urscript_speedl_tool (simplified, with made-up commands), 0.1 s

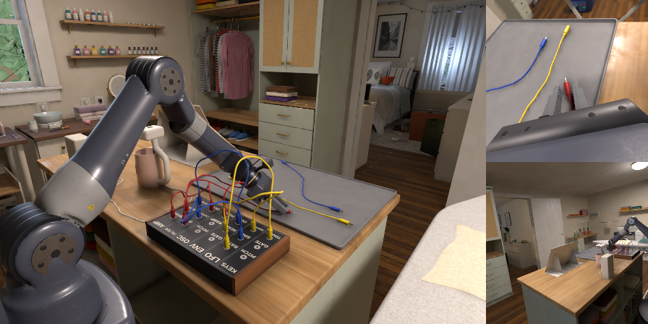R 120 444 810, 73 67 -12, -18 1 -98, 23. Base. Camera 470, 0 34 94, 100 1 0

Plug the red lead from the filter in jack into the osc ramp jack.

speedl(in_tool([-0.015, 0.000, 0.015, 0.00, 0.00, 0.00]), a=5)
rq_move(202)
set_base([0.000, 0.000, 0.00])
